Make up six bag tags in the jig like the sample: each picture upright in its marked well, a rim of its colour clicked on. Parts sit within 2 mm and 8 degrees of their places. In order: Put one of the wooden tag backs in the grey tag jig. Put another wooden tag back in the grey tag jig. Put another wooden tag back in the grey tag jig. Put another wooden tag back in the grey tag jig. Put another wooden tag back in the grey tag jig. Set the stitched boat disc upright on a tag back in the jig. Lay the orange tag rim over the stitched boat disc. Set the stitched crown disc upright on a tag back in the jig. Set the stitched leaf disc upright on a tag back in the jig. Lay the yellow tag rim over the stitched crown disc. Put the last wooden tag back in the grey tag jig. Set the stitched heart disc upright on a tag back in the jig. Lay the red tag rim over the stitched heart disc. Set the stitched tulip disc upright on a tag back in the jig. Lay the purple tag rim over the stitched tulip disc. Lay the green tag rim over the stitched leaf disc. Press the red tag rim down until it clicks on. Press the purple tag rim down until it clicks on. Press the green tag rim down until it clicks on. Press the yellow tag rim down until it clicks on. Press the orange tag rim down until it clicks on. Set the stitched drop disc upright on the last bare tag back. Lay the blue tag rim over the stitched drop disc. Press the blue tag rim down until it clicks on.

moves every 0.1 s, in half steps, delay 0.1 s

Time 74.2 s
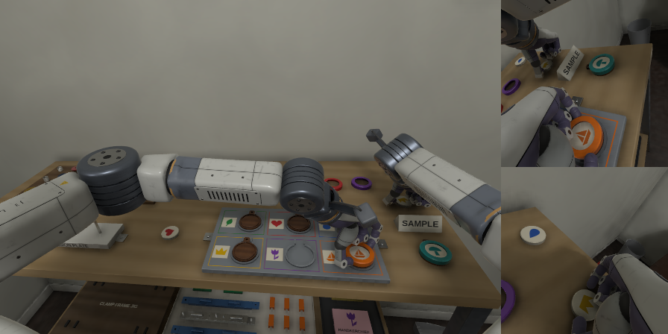C530 R590615389493597525596500527022t516521607i517572608m507543574r490540566l479539559e576564287 L547610343514597481418500442032t516485609i516421609m506456566r490459559l478460553e438561348

R499498498t500499499i500498499 L499476503t500502503i500498504r500501500
R499488498t500501499i501496498m500500498r500500498l500501499 L487470515498494501500
R497474499500498500500m500500497r500500497l501501498 L474470531498486501500
R485456496500486500500t500504499m500500497l501500497 L457478552500480500500m500500503r500500502l500500502
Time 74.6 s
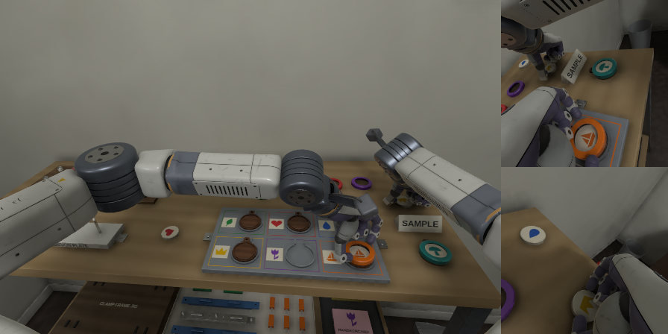C530 R590614389493597524596500527022t516520607i517571608m507543574r490540566l479539559e576564287 L547606344514597481419500441035t516487611i516418613m506456566r490459559l478460553e437559348

R469446489500472500500i500497499m500500497r500500497l501500498 L445492568500474500500m500500506r500500504l500500503
R447456479500454500500i500498500m500500497r500500497l500500498 L437500576500472500500t499501500m500500506l500500503
R434474474500446500500t501503500i500497501m500500504r500500503l500500503 L440502572500474500500m500500505r500499503l500500503e447494523
R454490481500462500500t501504501i500497502 L461500545500482500500r500500502e469492514
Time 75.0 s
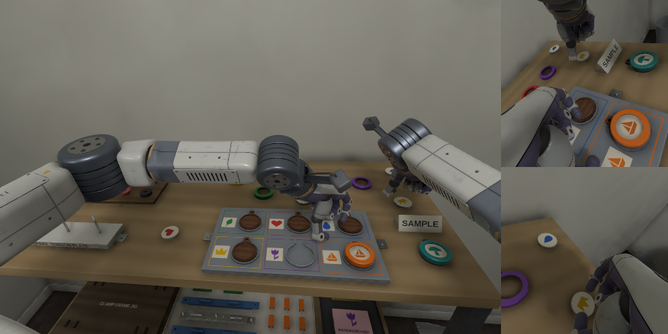C530 R581604386488597522587500550016t516524606i517567606m507543569r490540562l479539556e580561279 L534603359518597484433500426035t515488612i516418613m506457572r490459563l478460556e424556355

Ri500496501 Lr500500502e491496504
R498502501t500504500i500495500 Ll501500501
R503502501501500502500t500503500i500495500 L503502501r500500502
Rt500503500i500495500
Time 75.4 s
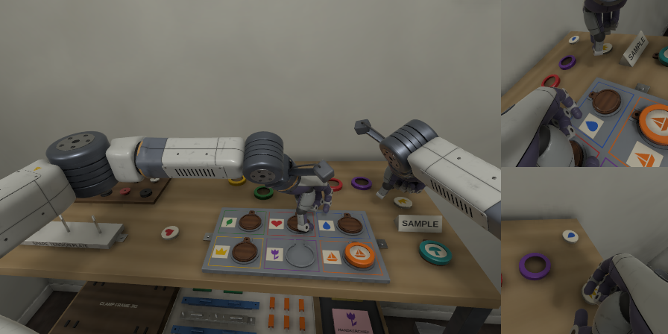C530 R577603384485597520580500559009t517529606i518562608m507543574r490540566l479539559e581561277 L531603363519597485437500422036t515488612i516418613m506457574r490459565l478460558e423556355

Rt500498500i501495500 Ll500501501
Ri501495500 L500500500
Ri501495500
Ri500495500
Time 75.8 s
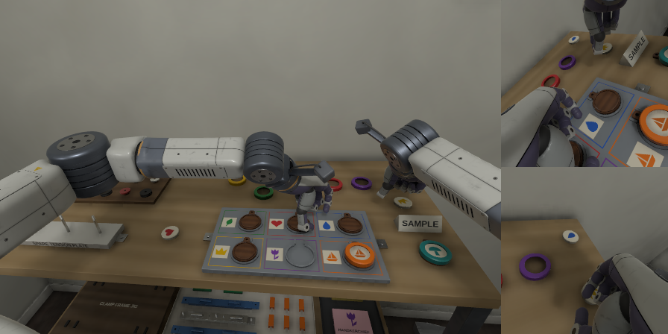C530 R577603384485597521580500559007t517528606i519556608m507543574r490540566l479539559e581561277 L531603363518597485437500422036t515488612i516418613m506457574r490459566l478461559e423556355

Rt500501500i500499499
Rt500505499i500498498m500500498r500500498l500500499
Rt500505500i500498500m499500500r500500501l500500501
Rt500505500r500500501l500500501
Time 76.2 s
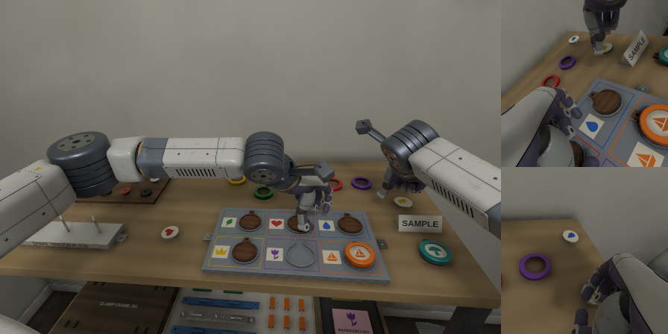C530 R577603384485597521580500559003t517530606i519553607m507543573r490540565l479539559e581561277 L531603363518597485437500422036t515488612i516418613m506457574r490459566l478461559e423556355

Rt500505501m500500501r500500501l500500501
R500500500500502500500t500497500i498512500 L500500504500502500500t501495495i500504494
R507500501497508497500t499485500i497523499 L498498520500510500500
R516500506493516494500t499485499 L497498543499518498500i501504496
